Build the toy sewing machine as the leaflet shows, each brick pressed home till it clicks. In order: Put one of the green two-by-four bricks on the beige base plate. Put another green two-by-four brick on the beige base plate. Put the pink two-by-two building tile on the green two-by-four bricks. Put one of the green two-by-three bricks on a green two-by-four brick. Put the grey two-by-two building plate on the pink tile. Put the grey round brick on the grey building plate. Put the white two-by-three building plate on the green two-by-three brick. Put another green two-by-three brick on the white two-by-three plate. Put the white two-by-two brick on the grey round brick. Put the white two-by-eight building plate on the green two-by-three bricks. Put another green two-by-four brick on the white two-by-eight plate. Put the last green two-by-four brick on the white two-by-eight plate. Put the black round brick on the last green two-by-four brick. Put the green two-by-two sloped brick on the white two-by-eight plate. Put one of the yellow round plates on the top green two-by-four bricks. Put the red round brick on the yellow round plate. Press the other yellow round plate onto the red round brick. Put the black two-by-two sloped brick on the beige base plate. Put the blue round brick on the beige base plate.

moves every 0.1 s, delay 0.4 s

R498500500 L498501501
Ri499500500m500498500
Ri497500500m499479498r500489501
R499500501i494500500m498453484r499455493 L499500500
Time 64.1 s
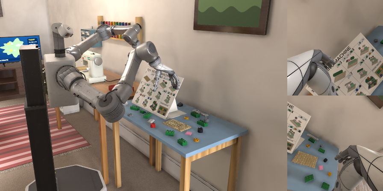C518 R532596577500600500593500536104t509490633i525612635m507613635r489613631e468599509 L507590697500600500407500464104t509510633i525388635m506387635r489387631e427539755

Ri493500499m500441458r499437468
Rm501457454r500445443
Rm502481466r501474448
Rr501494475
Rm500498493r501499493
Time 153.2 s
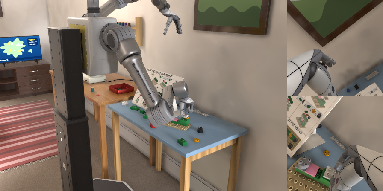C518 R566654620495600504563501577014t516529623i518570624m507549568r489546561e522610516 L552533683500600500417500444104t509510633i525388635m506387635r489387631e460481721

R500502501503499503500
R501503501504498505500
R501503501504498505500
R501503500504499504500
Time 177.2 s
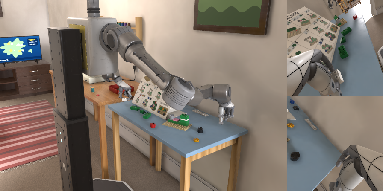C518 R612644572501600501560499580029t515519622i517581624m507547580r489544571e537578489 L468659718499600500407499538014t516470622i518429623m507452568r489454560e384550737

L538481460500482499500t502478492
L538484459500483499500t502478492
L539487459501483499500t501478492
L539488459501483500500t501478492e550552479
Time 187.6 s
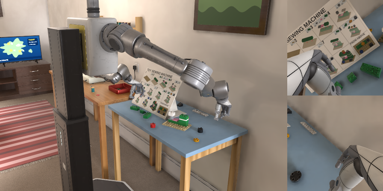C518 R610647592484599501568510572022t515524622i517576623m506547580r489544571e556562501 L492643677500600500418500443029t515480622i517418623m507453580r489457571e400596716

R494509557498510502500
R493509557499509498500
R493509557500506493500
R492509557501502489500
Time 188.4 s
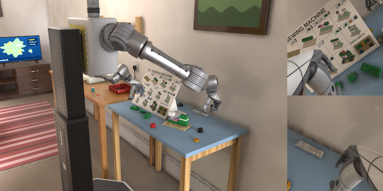C518 R607654636469595503581525552024t515523622i517578623m507547580r489544572e563577544 L492643677500600500418500443029t515480622i517418623m507453580r489457571e400596716

R494507539502499490500
R496507530501499493500
R498508518
R499510507
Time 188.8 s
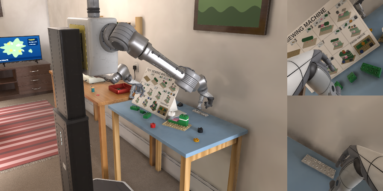C518 R604658662488599504584508553024t515523622i517578623m507547580r489544572e558583563 L492643677500600500418500443029t515480622i517418623m507453580r489457571e400596716

R500507500501500499500
hold
hold
hold
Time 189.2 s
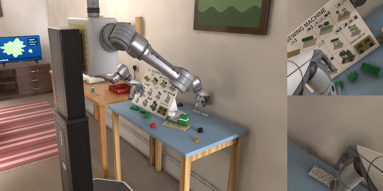C518 R603661673495600505584501554024t515523622i517578623m507547580r489544572e552586576 L492643678500600500418500443029t515480622i517418623m507453580r489457571e400596716

hold
hold
R500500498
R501500498
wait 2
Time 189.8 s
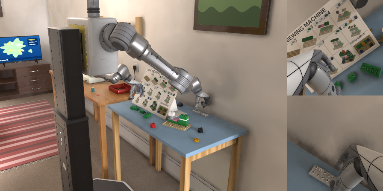C518 R603662673496600506584500554024t515523622i517578623m507547580r489544572e551587577 L492643677500600500418500443029t515480622i517418623m507453580r489457571e399596716

hold
R499507499
R499514499500501499500
R499519498
R499518499
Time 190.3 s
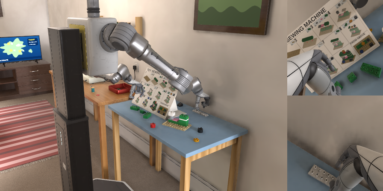C518 R604662673496600506584500554024t515523622i517578623m507547580r489544572e551587577 L492643677500600500418500443029t515480622i517418623m507453580r489457571e399596716

R499514499
R499510499
hold
hold
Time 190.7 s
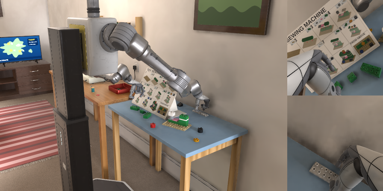C518 R603667673497600505585500553024t515523622i517578623m507547580r489544572e549589579 L492643677500600500418500443029t515480622i517418623m507453580r489457571e399596716

hold
Rt500502500i500499501
Rt501505500i500496501
hold
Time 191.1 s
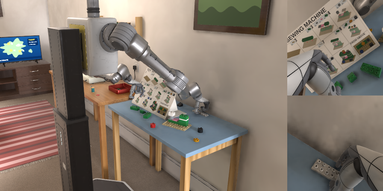C518 R603671673497600506585500553024t515523622i517578623m507547580r489544572e547590581 L492643677500600500418500443029t515480622i517418623m507453580r489457571e399596716

Rt501505500i501495500
Rt501504500i501495500
Rt501504500i501495500
Rt500499500i500498500
Rt500502499i500498499r500500499
Rt500504499i500496498m500500497r500500497
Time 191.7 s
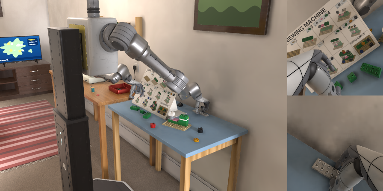C518 R603670673497600506585499553018t516527622i517575624m507547580r489544572e547590581 L492643677500600500418500443029t515480622i517418623m507453580r489457571e399596716

Rt500505499
Rm500500496r500500497
Rm500500497r500500497
Rm500500497r500500497
Ri501496499m500500497r500501497
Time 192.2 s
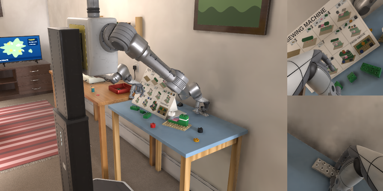C518 R603671673497600506585500553014t516529622i518572623m507547579r489544570e547590581 L492643677500600500418500443029t515480622i517418623m507453580r489457571e399596716

R500500499
R500497499
R500494499
R499491499t500505499m500500499r500500499
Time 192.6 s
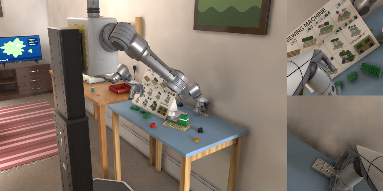C518 R603671673497600505585500553014t516530622i518572623m507547575r489544566e547590581 L492643677500600500418500443029t515480622i517418623m507453580r489457571e399596716

R499488497e510492492
R498484493500499500500t500506499i500495499m500501498r500501498
R498479483501497500500t500507498i500493498m500501497r500501498
R496475475501495501500t500507498i501493498r500501498
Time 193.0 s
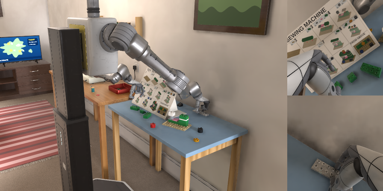C518 R603669673497600505585500553013t516530622i518571623m507547573r489545565e547590580 L492643678500600500418500443029t515480622i517418623m507453580r489457571e399596716

R495471466502494501500t500507498m500501497r500501498
R492468461502493501500t500507498
R486469459502493501500t500507498
R478474460502492501500e512483446
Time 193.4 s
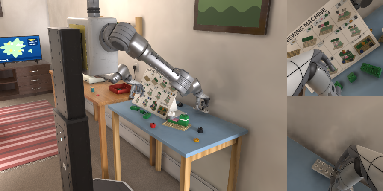C518 R603662668497600506584499555013t516531622i518572623m507548570r489546563e552588573 L492643678500600500418500443029t515480622i517418623m507453580r489457571e399596716

R469481462501492501500
R462486463500492501500
R456493466499492501500
R454496470499492501500
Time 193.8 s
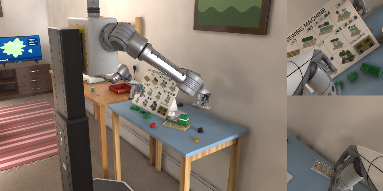C518 R598649654496600508578497562013t516531622i518572623m507549568r489547561e559584551 L492643677500600500418500443029t515480622i517418623m507453580r489457571e399596716

R452500473498492501500e495496471
R453502474497493500500e495496475
R457503477498493500500
R463503481498494500500
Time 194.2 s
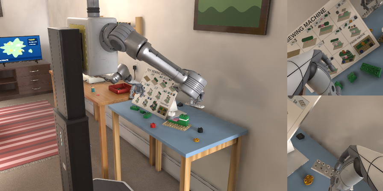C518 R583643639496600508571497571013t516531622i518572623m507549568r489547561e559581531 L492643677500600500418500443029t515480622i517418623m507453580r489457571e399596716

R470505484498495501500
R477506488499496501500
R486508493
R494510497500499500500
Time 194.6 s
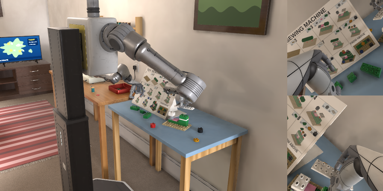C518 R565643630496600506564498577013t516531622i518572623m507549568r489547561e555581520 L492643677500600500418500443029t515480622i517418623m507453580r489457571e399596716

hold
hold
hold
hold
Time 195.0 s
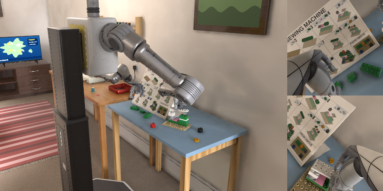C518 R558645625495600504560499580013t516531622i518572623m507549568r489547561e552582515 L492643677500600500418500443029t515480622i517418623m507453580r489457571e400596716

hold
R499501500
hold
hold
R499500500
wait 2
R500505500501502502500
R501508499502503503500
R501509499502503503500
R501508499502502502500
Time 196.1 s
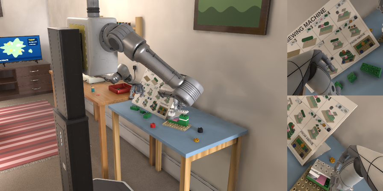C518 R557647626495600504560500580013t516531622i518572623m507549568r489547561e552583516 L492643677500600500418500443029t515480622i517418623m507453580r489457571e400596716

R500506500
hold
R499502499
R499503499
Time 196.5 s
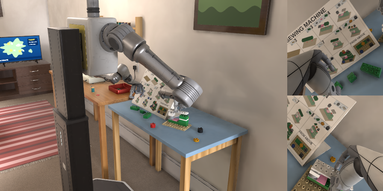C518 R558649626492599506562500578013t516531622i518572623m507549568r489547561e550585515 L492643677500600500418500443029t515480622i517418623m507453580r489457571e400596716

R499504499
R500503500
hold
R499503500
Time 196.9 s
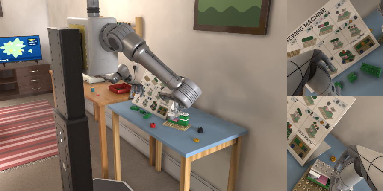C518 R558651626491599507563500578013t516531622i518572623m507549568r489547561e549586515 L492643677500600500418500443029t515480622i517418623m507453580r489457571e400596716

hold
hold
Rt501513496i502487495m500499501
R499503499t501521493i503480491
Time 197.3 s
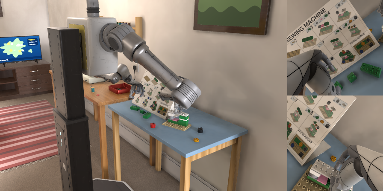C518 R558651626491599507563500578014t516531622i518571623m507549568r489547561e549586515 L492643677500600500418500443029t515480622i517418623m507453580r489457571e400596716

R499504499t502523492i504478490
R499506499t502523492m500500499e502499502
R499509499500501500500t502523491i504478489e501500502
R499511499t502523492
R499513499t502523492r500500499
R499514498t502524492i504478490
R499514498t502524492
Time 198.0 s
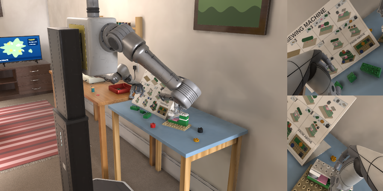C518 R558651626491599508563499577013t516531622i519571623m507548568r489547561e549586515 L492643677500600500418500443029t515480622i517418623m507453580r489457571e400596716

Rt502524492
Rt502524492
Rt502524493
Rt502518495i503483493 L500500500
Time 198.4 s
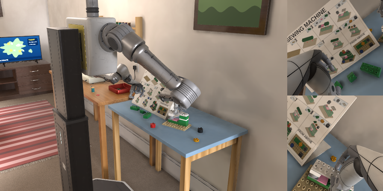C518 R558652626492599508563499577014t516530621i518571622m507548568r489546560e549586515 L492643677500600500418500443029t515480622i517418623m507453580r489457571e400596716

R499508499t500506499i501494498 L499496503500498500500
R499504499t500499500i500500501 L498492507500496500500
R499502499500500500500i500501500 L496491515500493500500
R499498499t500499500 L493494522500491500500
R498492500t500498500i500502500 L491499525500490500500e490491506
R498487499t499496500i499504500 L491506523500490500500e490493504
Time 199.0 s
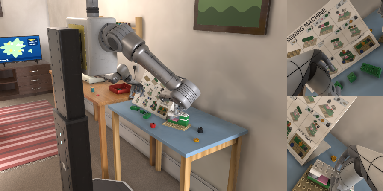C518 R558653626492599508563499577014t516530621i518571622m507548568r489546560e549587515 L492643677500600500418500443029t515480622i517418623m507453580r489457571e400596716

R498489491t499495501i499506501m500499505r500498505 L492515520501490500500e492498500
R497494480499500499500m500498508 L494523515501490500500e494504494
R494498466m500498508r500499507 L496530510501489500500e498511489
R492498455499499499500m500500507r500499506 L498533506500488500500e500515485
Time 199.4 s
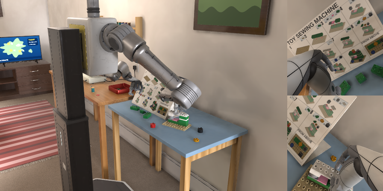C518 R558651626492599508564499577016t516528621i518572622m507548568r489546560e549586515 L490640686500600500425500434029t515480622i517418623m507453580r489457571e396593717

R491497447498499498500t500499500i500501500m500501505r500499506 L498532503500489500500e503516485
R491497444498500498500 L499527500500491499500e503514487
R491497443498500498500 L499520499501494499500e503510491
R491497444498500498500 L499513500501497500500
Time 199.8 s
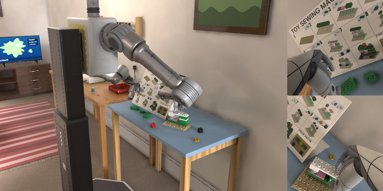C518 R557648619493599507564499577022t515524622i517578623m507546575r489545565e549582508 L487648693500600500436500423029t515480622i517418623m507453580r489457571e393595715

R491497444497500498500 L499507500
R491498444
R491498447498499499500
R492498453498499498500
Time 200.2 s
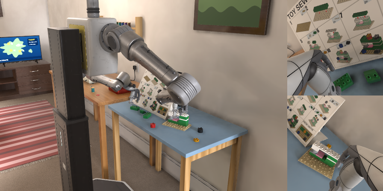C518 R554646597496600505563499578024t515523622i517579623m507547580r489544571e542572489 L487659693500600500446500416029t515480622i517418623m507453580r489457571e394601710

R493498461e487466481
R494499469499500499500
R496500477
R497500485499500500500
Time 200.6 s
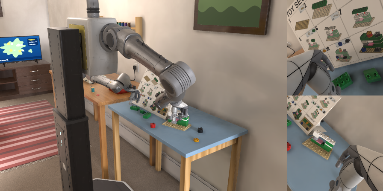C518 R550644574498600502563500578024t515523622i517579623m507547580r489544571e533557474 L487661693500600500447500415029t515480622i517418623m507453580r489457571e394601709

R498500492
hold
hold
hold
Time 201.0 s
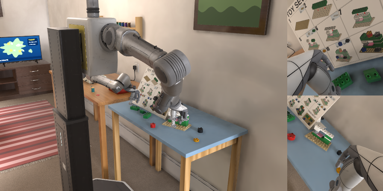C518 R548644561500600501562500578024t515523622i517579623m507547580r489544571e528547467 L487661693500600500447500415029t515480622i517418623m507453580r489457571e394601709

L498508500t500497500i500503500
L497514500t501496500i500505500
L497518499499499500500
L498518500t501496500i501505500
L499515500t501496500i501505500
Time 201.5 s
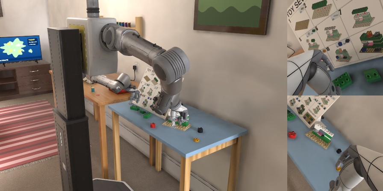C518 R548643558499600500562500578024t515523622i517579623m507547580r489544571e527545466 L487661693500600500447500415029t515480622i517418623m507453580r489457571e394601709

L499510500500500499500i501505500
L499505500t500496500i500505500
Lt501496500i500505500
Li500503499
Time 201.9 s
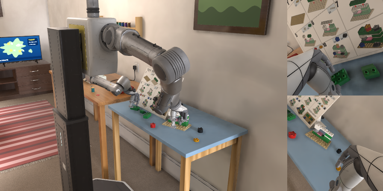C518 R548643558499600500562500578024t515523622i517579623m507547580r489544571e527545466 L487667693500600499448499415022t515476622i517424623m507453580r489457571e393603707

Lt501488497i502512495m500500497r500500497
Lt502480493i504519490
Lt502478492i504521489m500500496r500500497
L499500500t502477493i504522490m500500497r500500497
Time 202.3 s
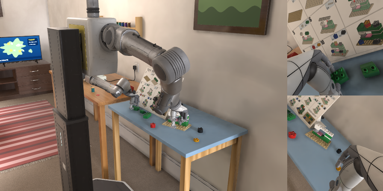C518 R548643558499600500562500578024t515523622i517579623m507547580r489544571e527545466 L487669693500600500448500415016t516473622i518428624m507453580r489457571e393603706

L499493500t502477493m500500497r500500497
L500485499t502477493m500500497r500500497e502494507
L504477496t502478493m500500497r500499497e507495507
L510473490t502478492m500500497r500499497e514500504
L520474481500501500500t502478492m500500497r500499497e526508497
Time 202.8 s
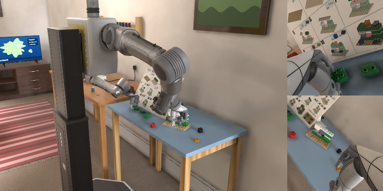C518 R548643558499600500562500578024t515523622i517579623m507547580r489544571e527545466 L487669693500600499448500415014t516471622i518430623m507453576r489457567e393603706

L529477472t502478492m500500497r500499497e538514490
L536481466t502478493m500500497e547517484
L539485464500501500500t502478493m500499498r500499499e551516480
L540487463t502478493m500499498r500498499e553514478
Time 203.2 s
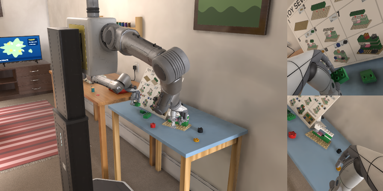C518 R548643558499600500562500578024t515523622i517579623m507547580r489544571e527545466 L489659691501600499448500415014t516471622i519430623m507453572r489456563e395602708

L539488463500501500500t502478493m500499499e552511476
L539488462500501500500t502478492e552508475
L539487463t502478492e551504473
L539487463500501500500t502478493e550502472
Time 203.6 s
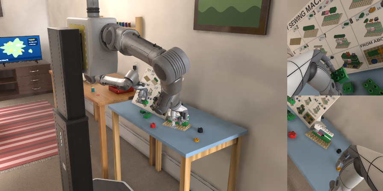C518 R548643558499600500562500578024t515523622i517579623m507547580r489544571e527545466 L504652677500600500446500416014t516471622i519430623m507452569r489455561e412609702

L539487463t502478493e549499471
L538488462500502499500t502478493e548496471
L538488463t502478493e546492470
L538489464t502478493e544490469
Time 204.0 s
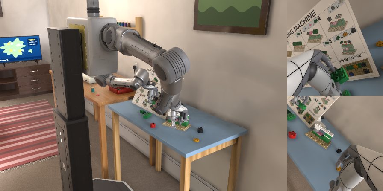C518 R548643558499600500562500578024t515523622i517579623m507547580r489544571e527545466 L521646662500600500446500416014t516471622i519430623m507452568r489453560e433612691

L537490465499501500500t502478493e541488468
L533496468t502478492e535488471
L527502473t502478492e527489476
L518512482500501499500t502478493e519490488
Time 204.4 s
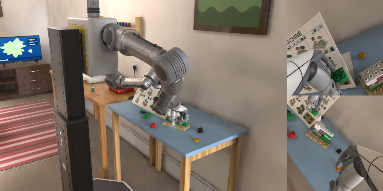C518 R548643558499600500562500578024t515523622i517579623m507547580r489544571e527545466 L537641646500600500444500417014t516471622i519430623m507452568r489453560e452611679

L511518489t502478493e514491498
L505518497t502478493e507494502
L501514499t502478493e502498501
L499508500t502478493
